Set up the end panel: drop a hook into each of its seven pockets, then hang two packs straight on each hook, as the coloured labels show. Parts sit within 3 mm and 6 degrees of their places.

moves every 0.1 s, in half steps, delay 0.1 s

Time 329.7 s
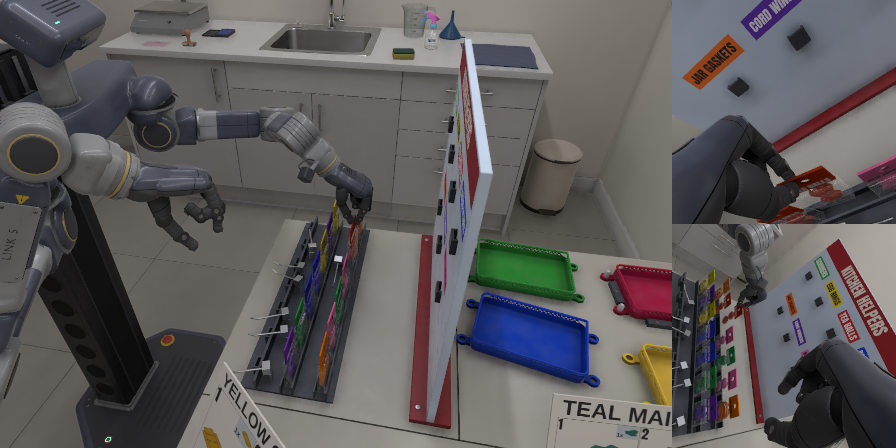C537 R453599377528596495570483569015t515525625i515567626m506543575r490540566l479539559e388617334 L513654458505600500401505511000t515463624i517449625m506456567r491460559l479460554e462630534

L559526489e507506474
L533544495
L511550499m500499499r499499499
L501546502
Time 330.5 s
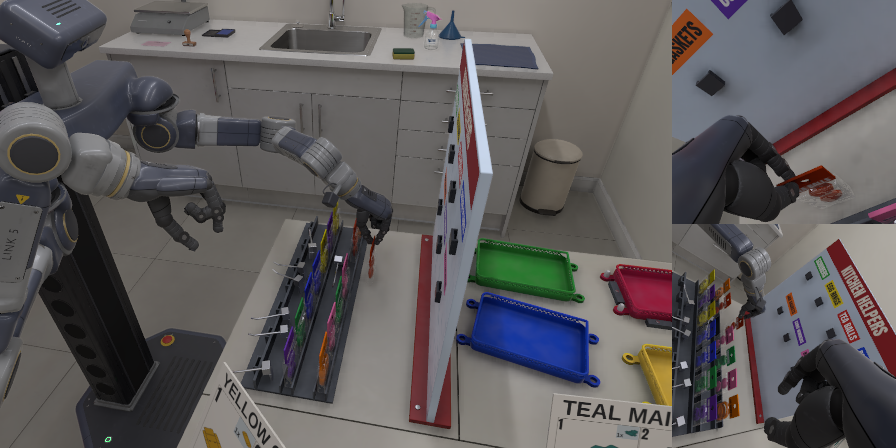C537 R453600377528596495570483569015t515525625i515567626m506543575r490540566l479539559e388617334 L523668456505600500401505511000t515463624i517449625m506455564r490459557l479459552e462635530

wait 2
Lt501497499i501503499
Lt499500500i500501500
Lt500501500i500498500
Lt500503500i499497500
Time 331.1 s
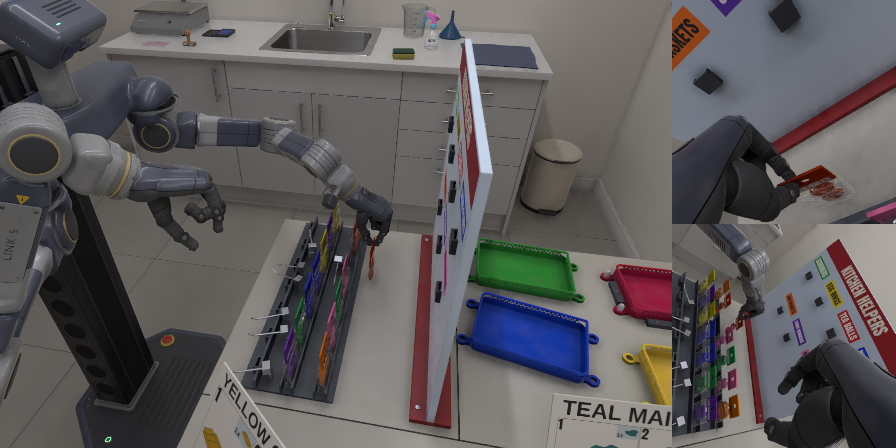C537 R453600377528596495570483569015t515525625i515567626m506543575r490540566l479539559e388617334 L523668456505600500401505511000t515464624i517449625m506455564r490459557l479459552e462636530

Lt500504500i499496500
Lt500508500i498490500m500500502r500500502l500500502
Lt501509500i499486500m500501505r500502503l500500503
Lm500500504r500501506l500500503
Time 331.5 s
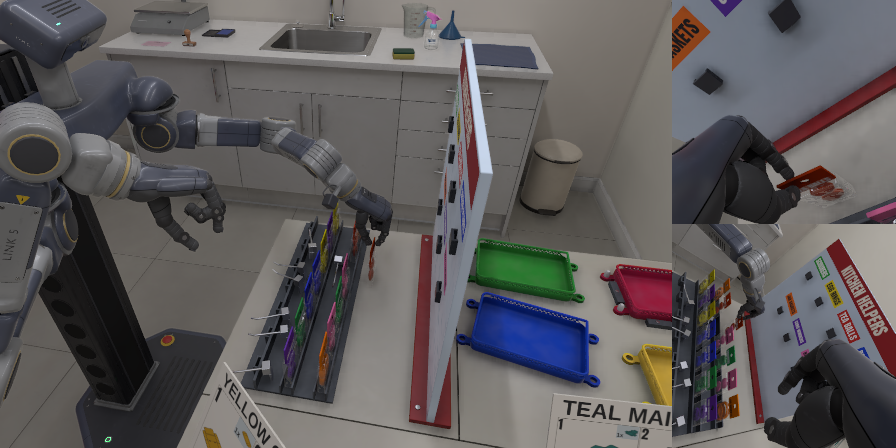C537 R453600377528596495570483569015t515525625i515567626m506543575r490540566l479539559e388617334 L523668456505600500401505511003t514468624i516444625m506455565r490459558l478459553e462636530

Lt500503500m500501506l501502505
Lm500500505l501502503
Lm500501504r500500502l500501503
Lm500500502r500500502
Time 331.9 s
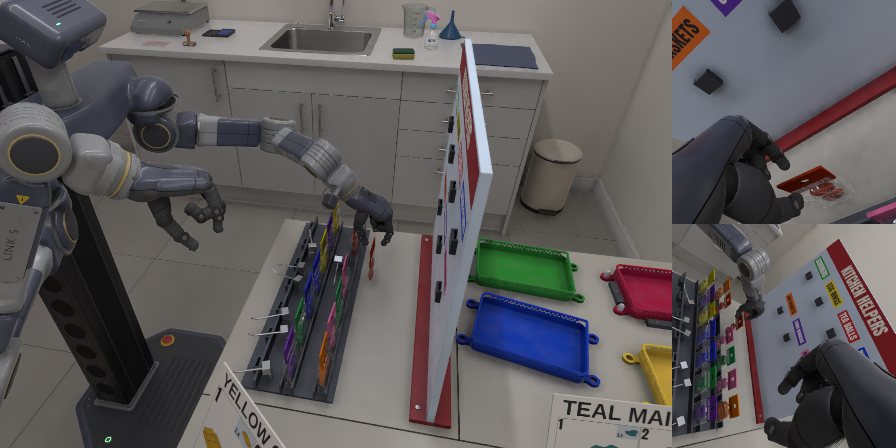C537 R453600377528596495570483569015t515525625i515567626m506543575r490540566l479539559e388617334 L523668456505600500401505511015t515475624i515432625m506457572r490460564l479461558e462636530

L499492503l500500501
L497478504
L490466503m500500501e504478503
L478460504
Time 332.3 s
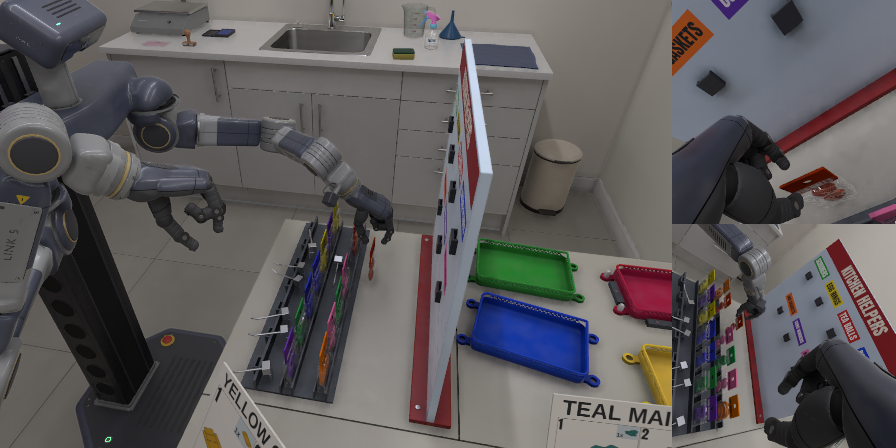C537 R453600377528596495570483569015t515525625i515567626m506543575r490540566l479539559e388617334 L523666456505600500401505511015t515475624i515432625m506457574r490460566l478461559e462635530

L456466510
L433476517
L415482521e488502535
L408482520e488500535
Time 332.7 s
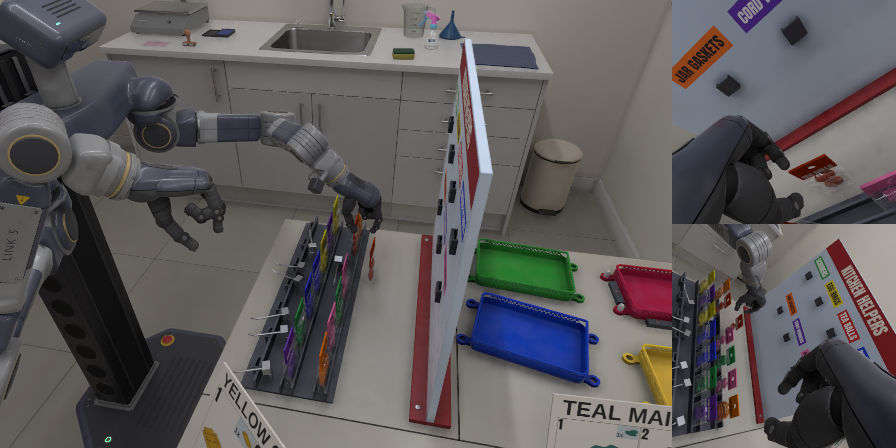C537 R453600377528596495570483569015t515525625i515567626m506543575r490540566l479539559e388617334 L514659458505600500401505511015t515475624i515432625m506457574r490460566l478461559e461632533

L412488521e489504528
L424500517e490510520
L448512512e492512515
L478522504
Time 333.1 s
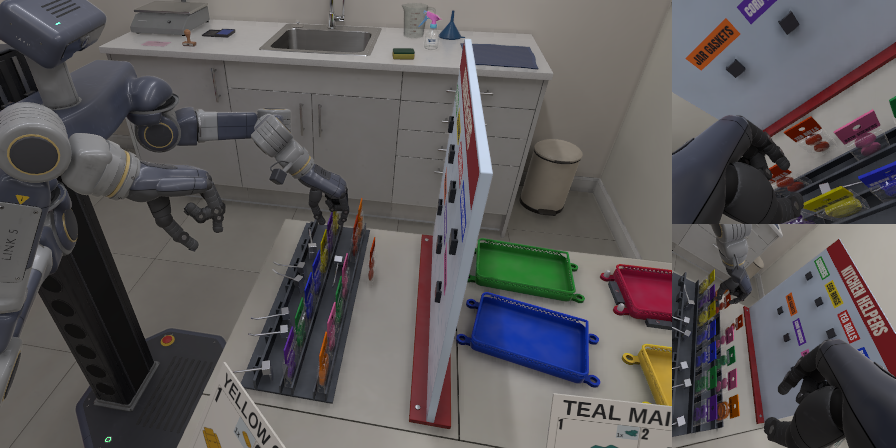C537 R453599377528596495570483569015t515525625i515567626m506543575r490540566l479539559e388617334 L496657462506600499401506511015t515475624i515432625m506457574r490460566l478461559e459633540

L495520503
L498510501
hold
hold
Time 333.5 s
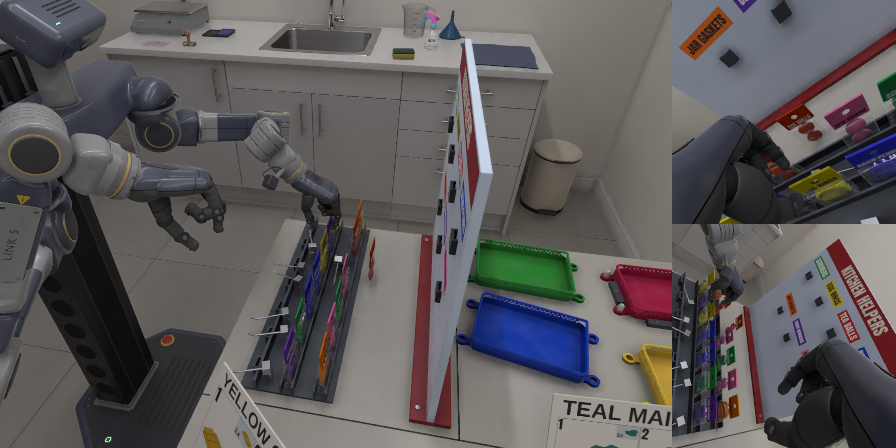C537 R453600377528596495570483569015t515525625i515567626m506543575r490540566l479539559e388617334 L493661462505600500401505511015t515475624i515432625m506457574r490460566l478461559e458635540

hold
L501512502
L503524501498502501500
L500526500
L498522501
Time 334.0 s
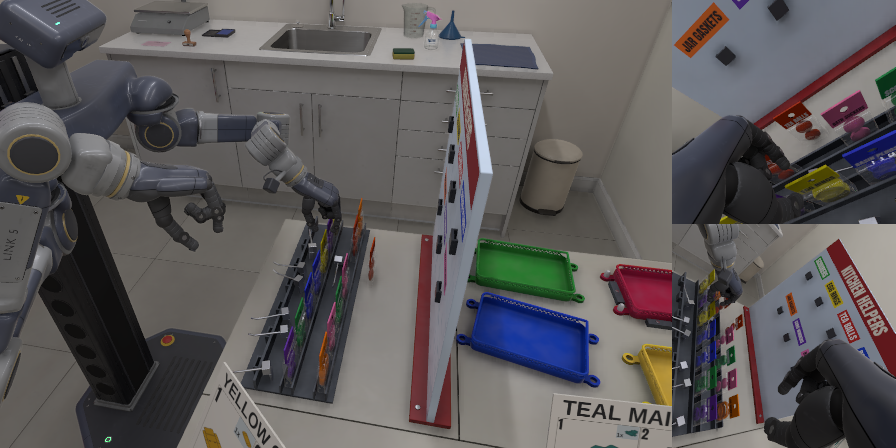C537 R453600377528596495570483569015t515525625i515567626m506543575r490540566l479539559e388617334 L494664462505600499401505512015t515475624i515432625m506457574r490460566l478461559e457637541

L498512501
hold
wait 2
Lt500495500i499504500
hold
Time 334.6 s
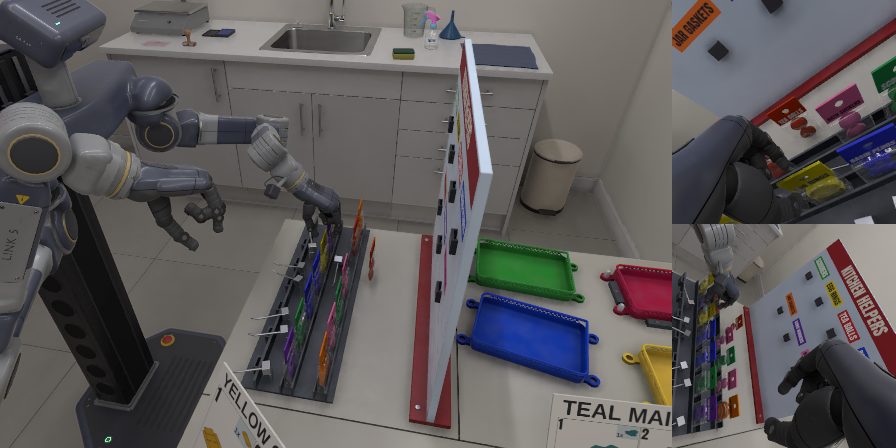C537 R453600377528596495570483569015t515525625i515567626m506543575r490540566l479539559e388617334 L494667462505600499401505512015t515475624i515432625m506457574r490460566l478461559e456639541

Li500504500
Lt500496500i500505500
hold
Lt500496500i501505500
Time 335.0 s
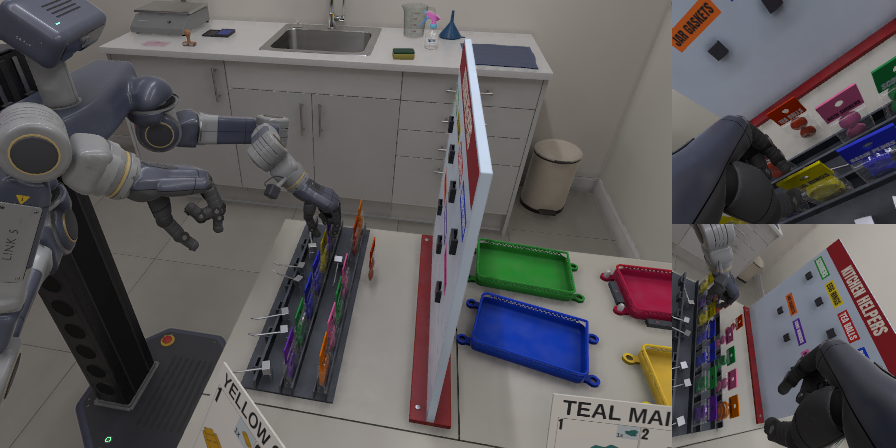C537 R453600377528596495570483569015t515525625i515567626m506543575r490540566l479539559e388617334 L494667462505600499401505512007t515469624i515437625m507457574r490460566l478461559e456639541

Lt500496500i501505500
Lt500496500i501505500
Lt500496500i500505500
Lt500496500i500505500
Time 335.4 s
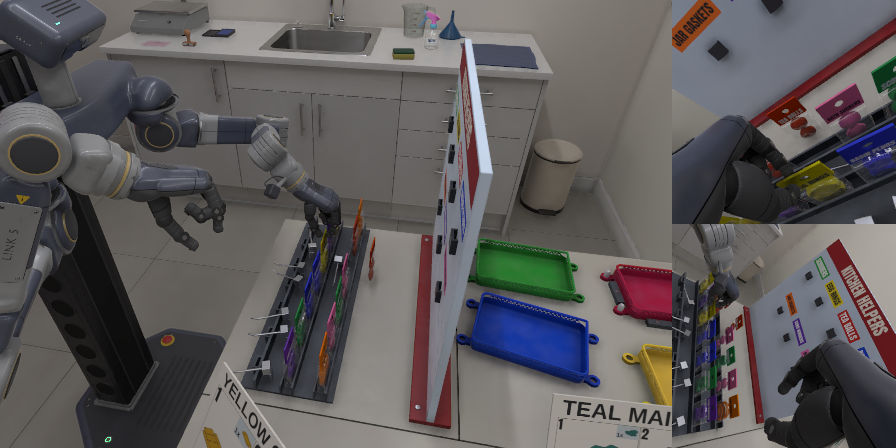C537 R453600377528596495570483569015t515525625i515567626m506543575r490540566l479539559e388617334 L494667462505600499401505512000t515465624i516443626m506457574r490460566l478461559e456639541

Lt500496500i501505500
Lt500496500
Lt500498499i500504499
Lt501493498i501508497m500500497r500499498l501500498
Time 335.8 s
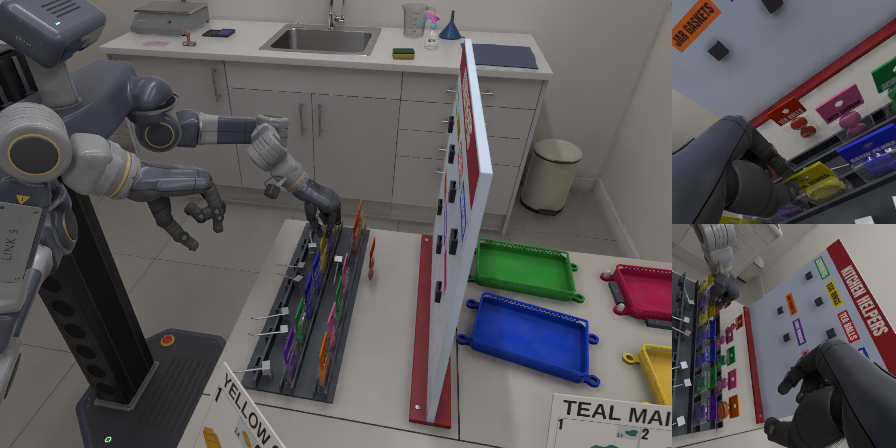C537 R453600377528596495570483569015t515525625i515567626m506543575r490540566l479539559e388617334 L494667462505600499401505512000t515461625i517446626m506457574r490460566l478461559e456639541

L499490503t501493497r500500497
L499474503t501491497i502508497m500500497r500500497l501500497
L498456501m500500497r500500497e510472493
L498442501m500500497r500500497l500500498e513464489
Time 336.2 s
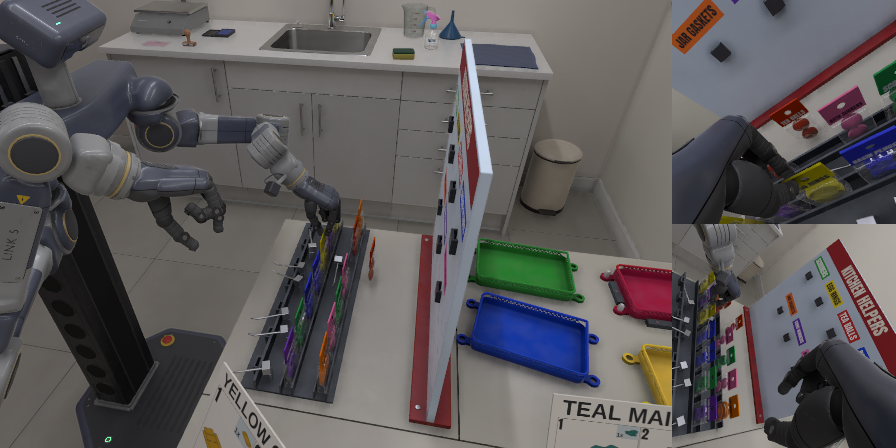C537 R453600377528596495570483569015t515525625i515567626m506543575r490540566l479539559e388617334 L494664462504600499401504512000t515461624i517447626m506457571r490460563l479461557e457638541

L498432501m500500497r500500497l500500498e514462487
L498424501e514458487
L501414502t501492498m500500497r500499498l500499498e513446485
L502402504e511434486
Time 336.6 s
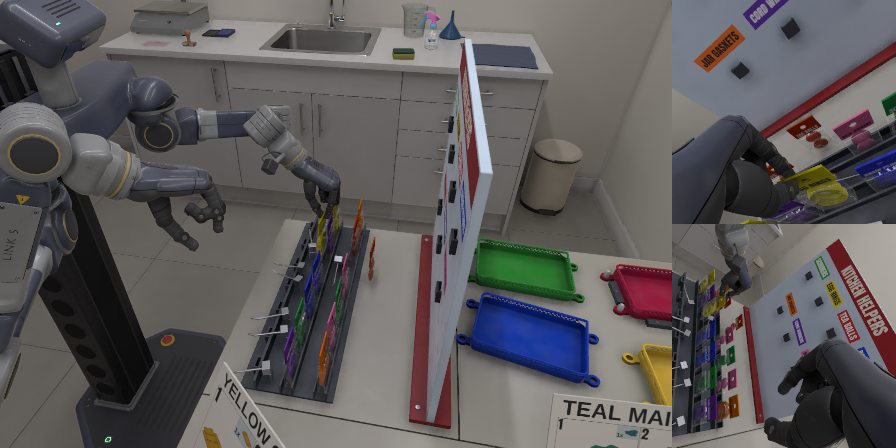C537 R453600377528596495570483569015t515525625i515567626m506543575r490540566l479539559e388617334 L494650462505600499401505512000t515461624i518447626m506457568r490460560l479461554e460630539

L519402511
L546416522m500499498r500499499l500499499e495432509
L571442532e493452512
L588470539e495484509
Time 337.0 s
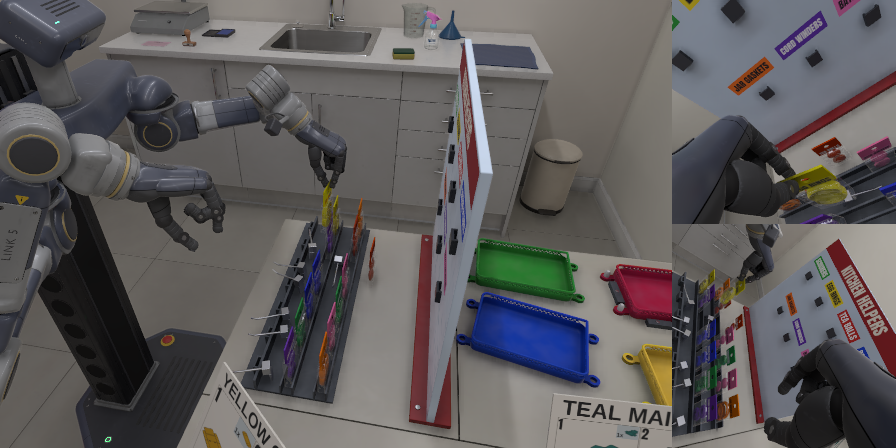C537 R453600377528596495570483569015t515525625i515567626m506543575r490540566l479539559e388617334 L499630464504600499401504512000t515461624i518447626m507456565r490459558l478459553e461615538

L595496540e498504505
L595518540e502516499
L578546533e501540502
L555576522
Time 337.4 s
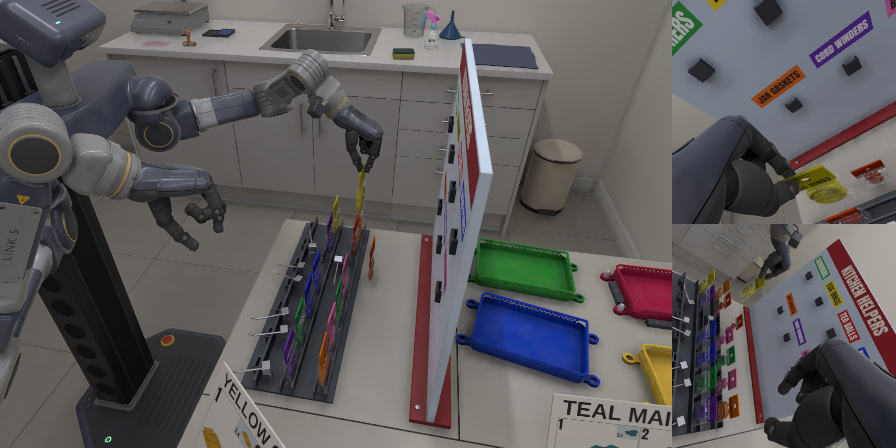C537 R453600377528596495570483569015t515525625i515567626m506543575r490540566l479539559e388617334 L519628472504600499401504512000t515460624i518447626m507456564r490458558l478459552e460614539

L531596514
L510602506
L499598503
L498584501e487546511
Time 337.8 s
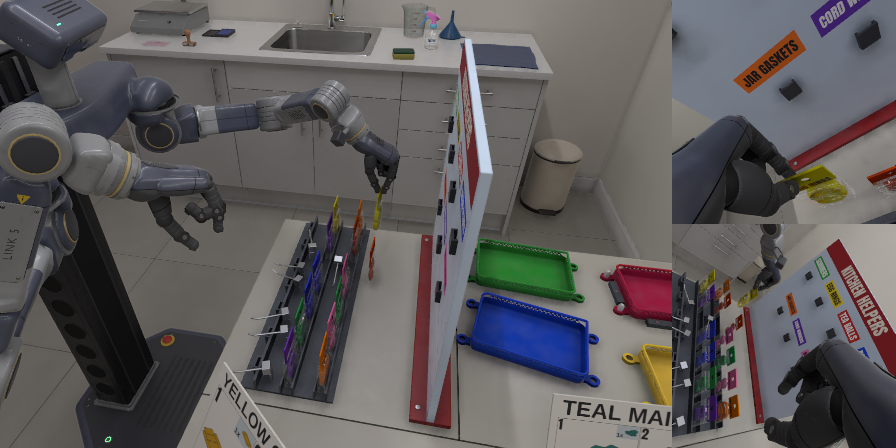C537 R453599377528596495570483569015t515525625i515567626m506543575r490540566l479539559e388617334 L528647476504600499401504512000t515460624i518447626m506456564r490458558l478459552e459627541

L497570499e490532507
L498558501t502492497r499499499
L496546502
L498532501
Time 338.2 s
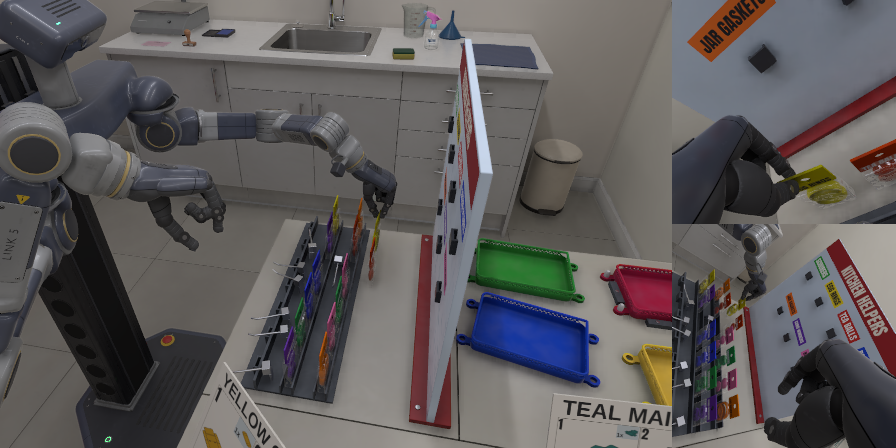C537 R453600377528596495570483569015t515525625i515567626m506543575r490540566l479539559e388617334 L528662476504600499401505512000t515460624i518447626m506456564r490458558l478459552e457636543

L498518501
hold
hold
Lt501494498i500506498
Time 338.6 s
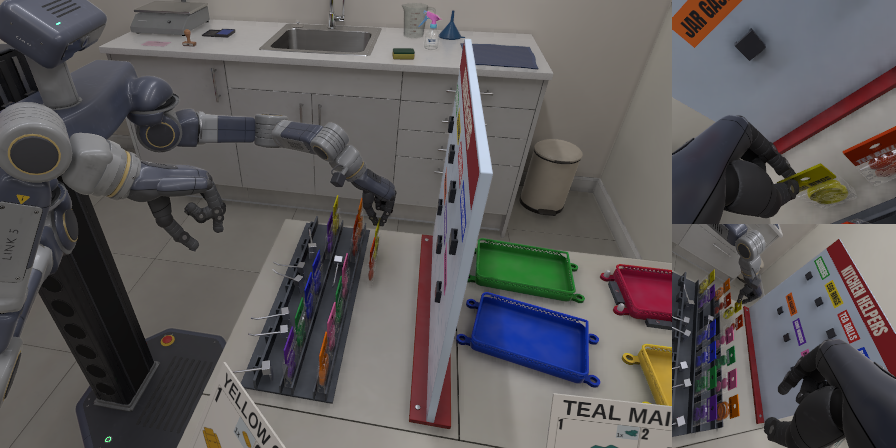C537 R453599377528596495570483569015t515525625i515567626m506543575r490540566l479539559e388617334 L528668476505600499401505512000t516460624i518447626m506456564r489458557l478459552e456639543

Lt501498499i500502499
Lt500501500i500499500
Lt500502500i500498500
Lt500503500i500497500
Lt500504500i500496500
Lt500512500i499487500m500499503r500502503l500500502
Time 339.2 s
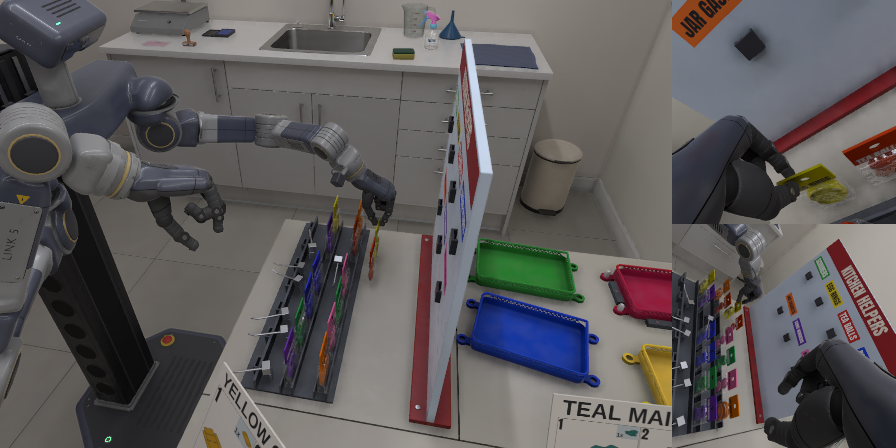C537 R453600377528596495570483569015t515525625i515567626m506543575r490540566l479539559e388617334 L528668476505600499401505512000t515463624i517445626m507456564r489458557l478459552e456639543

Lm500500504r501502504l501502505
Li498491499r501503504
Lm500500503r500500505l500500503
Li499499500m500502505l500500502
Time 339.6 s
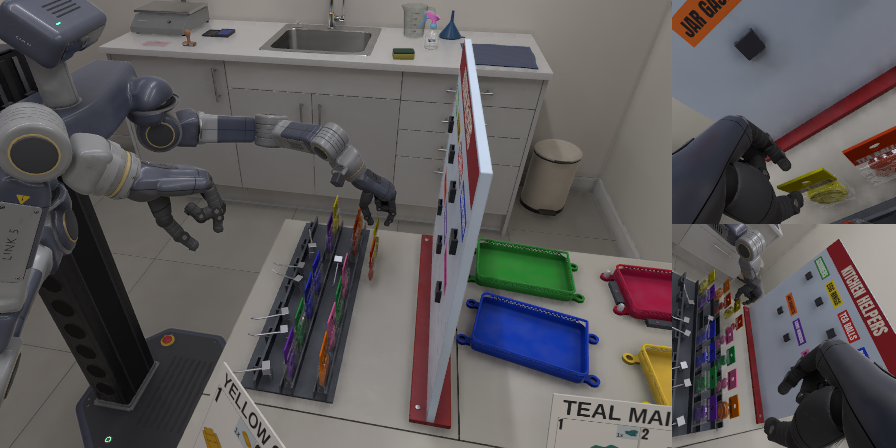C537 R453600377528596495570483569015t515525625i515567626m506543575r490540566l479539559e388617334 L528668476505600499401505512015t515474624i516433626m507456568r490460561l479460556e456639543

Lr500499503l500500502
L498496501m500501504r500500502
L498484501
L496466500l501501501
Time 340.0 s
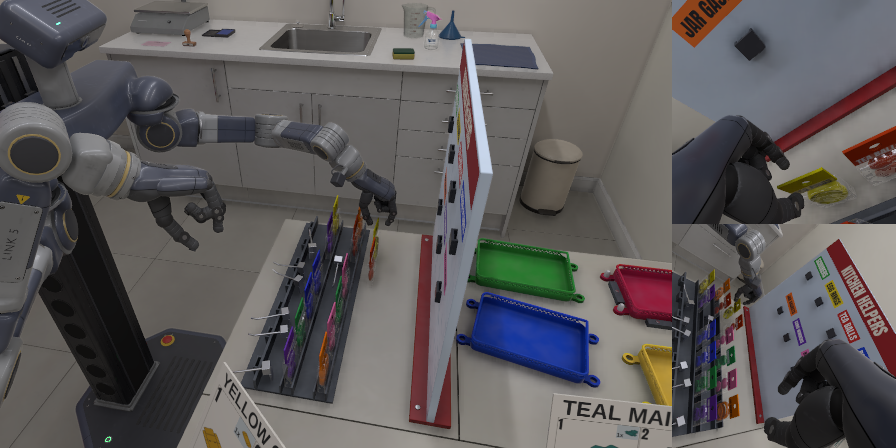C537 R453600377528596495570483569015t515525625i515567626m506543575r490540566l479539559e388617334 L528668476505600499401505512015t515475624i515431626m507458572r490460565l478460559e456639543

L487454495504500498500
L474450488508502498500
L450458471518504500500e517460481
L428476453527508500500e522458467
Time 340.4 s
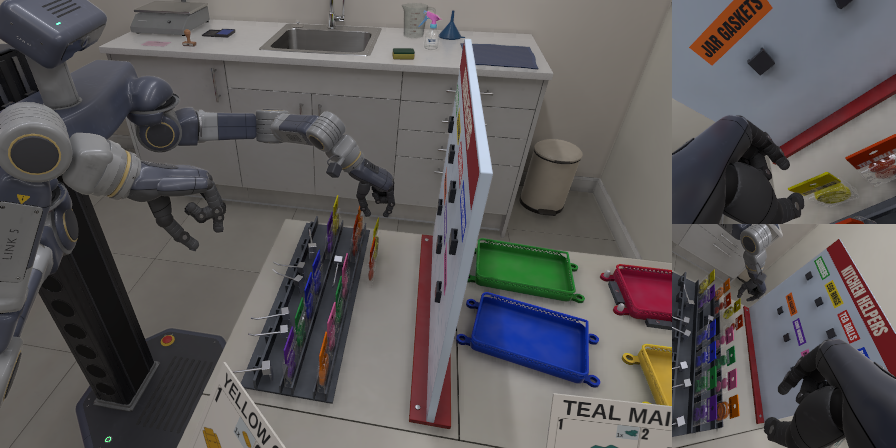C537 R453600377528596495570483569015t515525625i515567626m506543575r490540566l479539559e388617334 L525660474505600502401505513015t515475624i515432626m507457574r490460566l479461560e457634542

L416500445531510500500e524470453
L419522448529508499500e521486447
L437552462524506499500e514506455
L456578474516504501500e506524471
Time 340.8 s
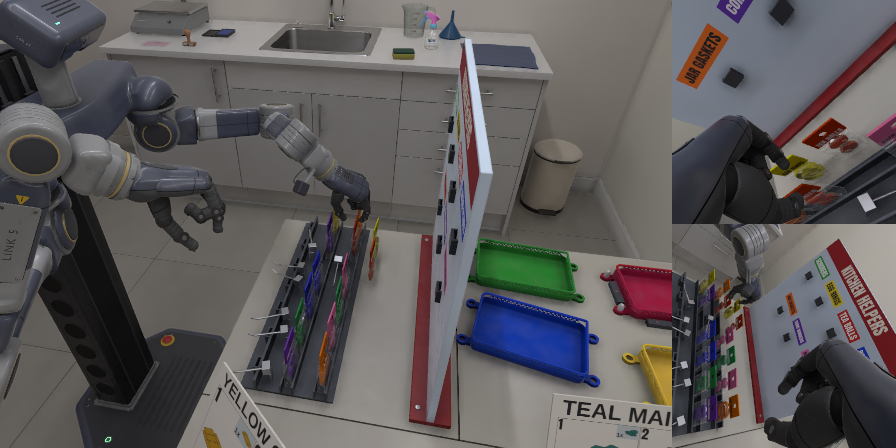C537 R453600377528596495570483569015t515525625i515567626m506543575r490540566l479539559e388617334 L509659464507597522402502520015t515475624i515432626m507457574r490460566l479461560e462628533

L473584486509502500500e500532482
L485576492504502500500
L493556499
L496536502
